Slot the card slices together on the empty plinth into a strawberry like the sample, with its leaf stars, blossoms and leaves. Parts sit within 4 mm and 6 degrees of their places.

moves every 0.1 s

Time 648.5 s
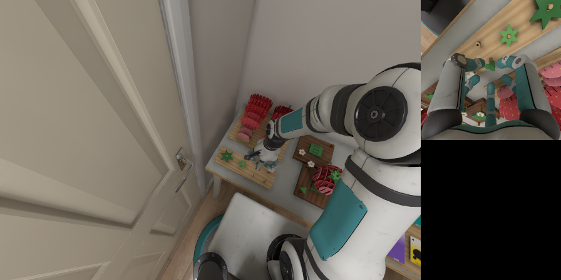C560 R561688325500600500549500587046t500469646i529491646m518524646r482525646l470490646e560538273

R501525500r502498501l503501501
R500519499501501500500t500502499i497501499m498498499r502498499l503501499
R500509498t500507497i490503496m493491496r506492496l510503496
Rt500501500i500500501m499500500r501499500l501500500
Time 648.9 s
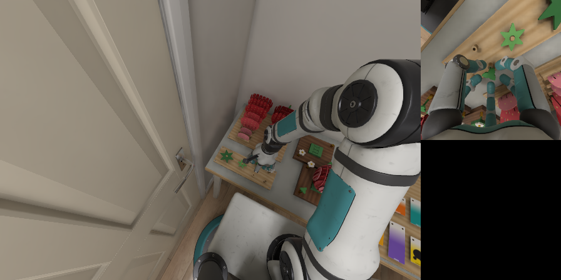C561 R561696325500600500550500587038t500473646i525492645m516521646r484522645l474492645e560542280

Rt500499501i502499501m501501501
Rm503504502
hold
hold
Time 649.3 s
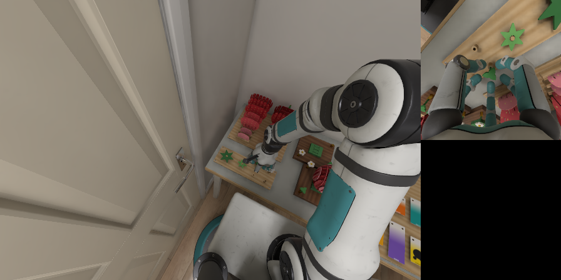C560 R561696325500600500550500587039t500472647i527491646m516522646r484522646l474491646e560542280

Rt500503500i497501500m499498500r501498500l502501500
Rt500506500i494502500m496495500r503496500l505502500
Rt500509500i491503500m494492500r505493500l508503500
Rt500511500i489504500m493491500r506491500l510503500
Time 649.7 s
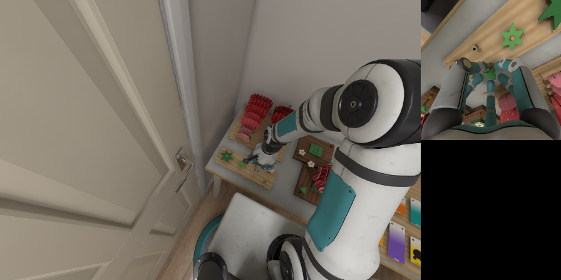C560 R561696325500600500550500587027t500479647i521493647m512517647r487518647l478493647e560542280

Rt500511500i489504500m494491500r507490500l511504500
Rt500500499i496501498m499498498r501499499l503501498
Rt500500497i494500495m498497496r501499497l506501495
Rm498498496l505500495
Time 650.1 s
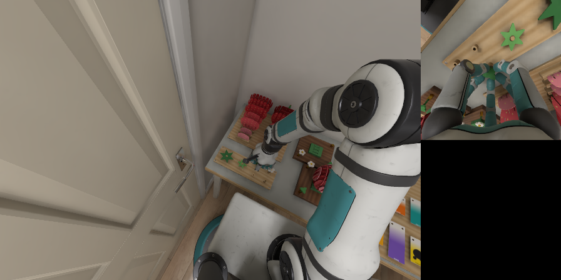C560 R561696325500600500550500587019t500482646i519495647m510514645r489515646l479495647e560542280

R501495499i495500496m498499498l505499497
R501484499m499500499
R503472501i496500498
R510463505
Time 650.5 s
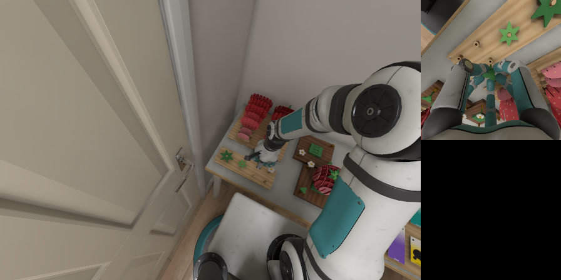C560 R563687326500600500550500587020t500482645i520494646m510514645r489514645l479494646e560539274

R519461511r501500500
R529465517
R536472522
R540479525
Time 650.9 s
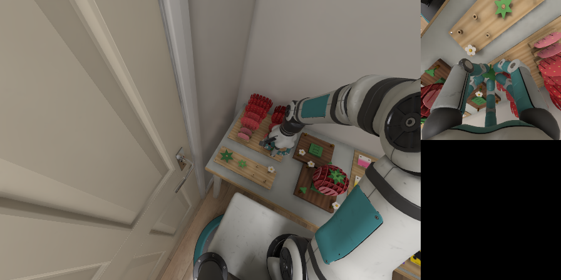C560 R574674333499600500550500587020t500482645i520494646m510514645r489515645l479494646e564535267

R542485526
R543489526
R544493526
R544496526
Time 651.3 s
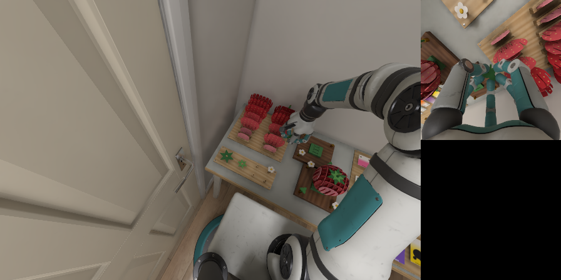C560 R595669347499600500550501587020t500482645i520494646m510514645r489515645l479494646e571539272

R544498526i495499498l505500497
R544501526
R543504526
R543508526
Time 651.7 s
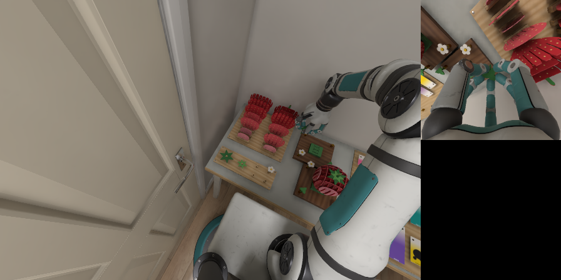C561 R612670357499600500550501587020t500482645i519494646m510514645r489515645l479494645e580547282

R541512525
R538518523
R531522518
R520524511
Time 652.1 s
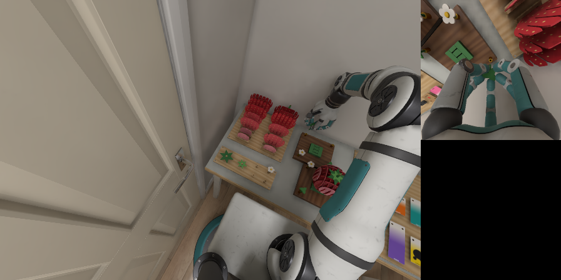C561 R630680368499600500550501587020t500482645i519494646m510514645r489515645l479494645e590560291

R510522505
R504516501
R501509499l506499498
Rm500500501
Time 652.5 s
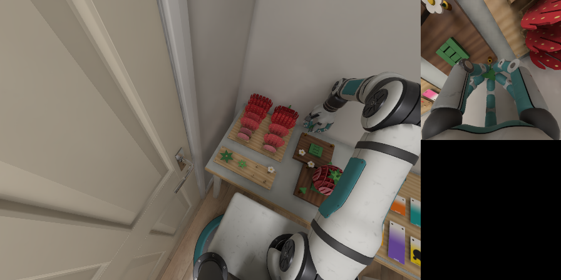C561 R631686369499600500550500587020t500482645i519494646m510514645r489515645l479494645e592565295

hold
hold
R500499499m498498498
R500501499500501501500l505500498
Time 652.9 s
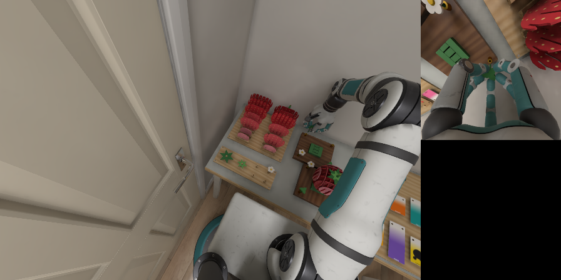C561 R631686369499600500550500587020t500482645i520494646m510514645r489515645l480493646e592565295

R500504497499502503500
R501507496499501504500m499499499
R501508497r500499499
R501507498
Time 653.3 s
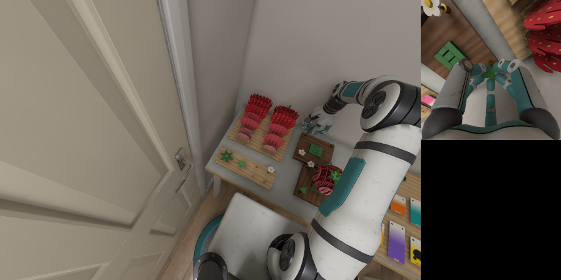C561 R631690368495600499551503586019t500482645i520494646m510514645r489514645l480493646e594568296

R500507498
R500507499
R500506499r500501500
R500504499
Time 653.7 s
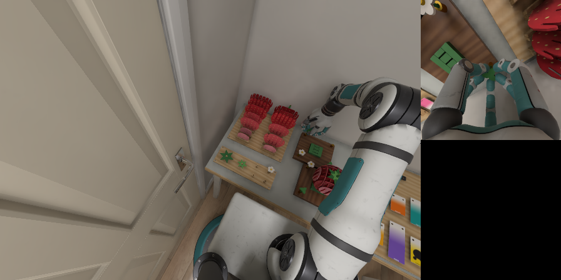C561 R631692368495600499551503586020t500482645i520494646m510514645r489514644l480493646e594569297

R500503499m500499499
R500502499t500502499r501499499
hold
hold
Ri496499499m499499500r501499500l504500499
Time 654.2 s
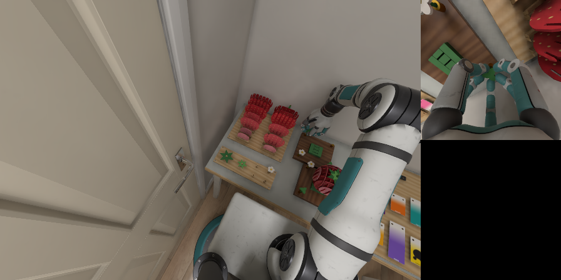C561 R631694368496600499551503586020t500482645i520494646m510514644r489515644l479493646e594570297

Rt500501500i498500500l502500500
Rt500499500i501500500m500501500r500501500l499500500
Rr499501500
Rt500499500m501501500
Rt500499500i501499500m501501500r499502500l499499500
Rt500497500i502499500m502502500r498503500l498499500
Ri503499500m502502500r499502500l497499500
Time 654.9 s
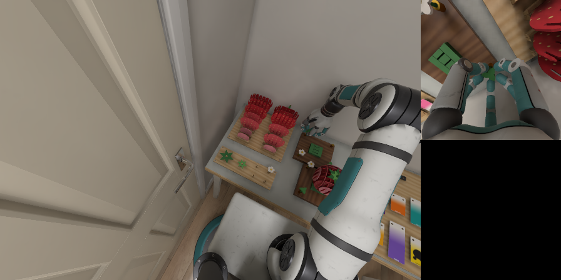C561 R631694368496600499551503586024t500479645i522493646m511515644r488516644l477493646e594570297

Rt500497500m502503500l498499500
Rt500497500i502499500m502504501r498502501
Rt500497501m502504502r498503502
R500497498i501499500m502503502
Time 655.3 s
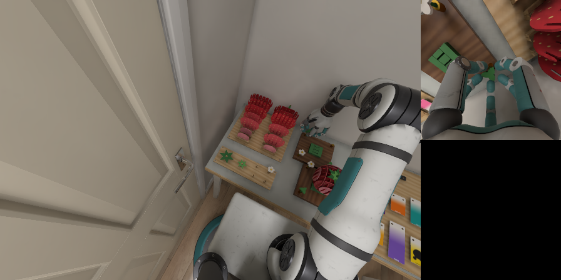C561 R631694368496600499551503586031t500476645i524492646m513519645r486519645l476492646e594570297

R500493498t500498501m502502501r498502501
R500485498
R498478497m501501500
R489475488
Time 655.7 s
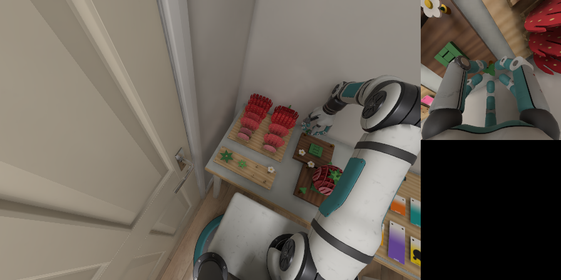C561 R631688368496600499551503586035t500474646i525492646m515520646r485520646l476492646e593566295

R478475479500500499500
R470477472
R466481469
R464485467500500500500
